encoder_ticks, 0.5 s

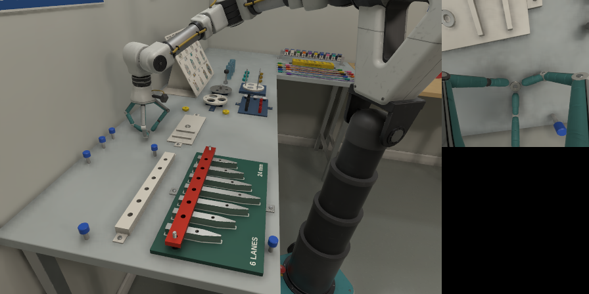R joints 58 64 -83 94 73 -69 12, 524 -442 -21, 0 0 -100, 93 36 0, 29, tips 0 -21 167, 18 11 168, -18 11 167. Torso joints 472. Base. Camera 552 404 473, -30 -79 -54, -95 31 7
2708,2771,1101,3117,2884,1260,2180,29,0,-21,167,18,11,168,-18,11,167,472,0,0,2048

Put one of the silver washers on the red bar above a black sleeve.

2708,2769,1101,3115,2884,1259,2180,0,0,-12,168,9,6,168,-10,6,168,472,0,0,2048
